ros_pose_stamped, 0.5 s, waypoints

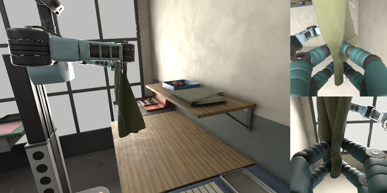R 399 -145 605, 1 100 0, -100 1 3, 0, tips 20 -8 132, 19 8 133, -19 1 130, -19 -13 130. L 400 144 533, -3 -100 -1, 99 -3 12, 0, tips 19 5 132, 19 -8 132, -19 -8 133, -19 9 133. Base. Camera 297 -990 589, 24 94 -25, 96 -27 -8
right_pose: {position: {x: 0.3993, y: -0.1447, z: 0.6050}, orientation: {x: -0.492, y: 0.508, z: 0.504, w: 0.496}}
right_gripper: {position: 0.0000}
right_thumb: {thumb_x: 0.0202, thumb_y: -0.0077, thumb_z: 0.1316}
right_index: {index_x: 0.0186, index_y: 0.0077, index_z: 0.1327}
right_middle: {middle_x: -0.0186, middle_y: 0.0008, middle_z: 0.1303}
right_ring: {ring_x: -0.0186, ring_y: -0.0129, ring_z: 0.1305}
left_pose: {position: {x: 0.3999, y: 0.1436, z: 0.5331}, orientation: {x: 0.536, y: 0.464, z: -0.476, w: 0.520}}
left_gripper: {position: 0.0000}
left_thumb: {thumb_x: 0.0189, thumb_y: 0.0047, thumb_z: 0.1319}
left_index: {index_x: 0.0186, index_y: -0.0081, index_z: 0.1320}
left_middle: {middle_x: -0.0186, middle_y: -0.0077, middle_z: 0.1328}
left_ring: {ring_x: -0.0186, ring_y: 0.0085, ring_z: 0.1328}
base: {forward: 0.0000, left: 0.0000, turn_left: 0.000}

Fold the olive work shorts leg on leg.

right_pose: {position: {x: 0.3984, y: -0.1520, z: 0.5714}, orientation: {x: -0.501, y: 0.501, z: 0.500, w: 0.498}}
right_thumb: {thumb_x: 0.0187, thumb_y: 0.0162, thumb_z: 0.1176}
right_index: {index_x: 0.0186, index_y: -0.0282, index_z: 0.1078}
right_middle: {middle_x: -0.0186, middle_y: -0.0281, middle_z: 0.1086}
right_ring: {ring_x: -0.0186, ring_y: 0.0182, ring_z: 0.1121}
left_pose: {position: {x: 0.3996, y: 0.1506, z: 0.5695}, orientation: {x: 0.524, y: 0.518, z: -0.479, w: 0.478}}
left_thumb: {thumb_x: 0.0185, thumb_y: -0.0198, thumb_z: 0.1165}
left_index: {index_x: 0.0186, index_y: 0.0274, index_z: 0.1077}
left_middle: {middle_x: -0.0186, middle_y: 0.0290, middle_z: 0.1069}
left_ring: {ring_x: -0.0186, ring_y: -0.0280, ring_z: 0.1074}
